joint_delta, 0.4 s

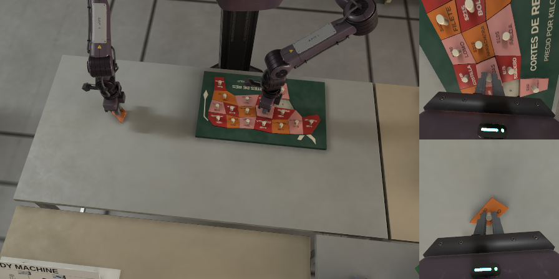R joints 94 80 -122 84 -63 4 10, 397 -534 22, 0 0 -100, -100 10 0, 12. L joints 95 17 -119 98 -63 1 -127, 436 52 44, 0 0 -100, -90 45 0, 12. Torso joints 741. Base. Camera 1201 -224 1345, -44 3 -90, 6 100 1

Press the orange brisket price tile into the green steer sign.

R500500500500501500500488 L487495493489510491495488 B500500500
